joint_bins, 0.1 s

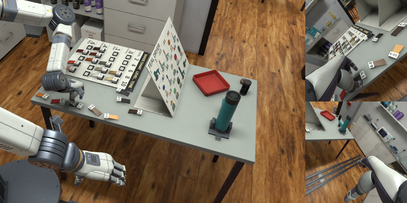R joints -4 141 -35 125 -25 1 155, 418 -451 1087, 0 0 -100, 100 0 0, 96, tips 15 -12 123, 21 106 124, 4 106 125, -13 107 122, -28 104 102. L joints 66 18 -108 114 43 -111 154, 391 79 859, 0 0 -100, -61 -79 0, 20, tips 15 -22 124, 16 -71 126, 6 -43 74, -10 -40 66, -21 -39 60. Torso joints 769. Base. Camera 388 -856 1827, 25 64 -72, 96 -27 9

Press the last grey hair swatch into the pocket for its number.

128 128 128 128 128 128 128 255 128 128 128 128 128 128 128 128 128 128 128 128 128 128 128 126 128 126 123 124 133 126 52 128 128 128 128 128 128 128 128 128 128 128 128 128 128 128 128 128 128 128
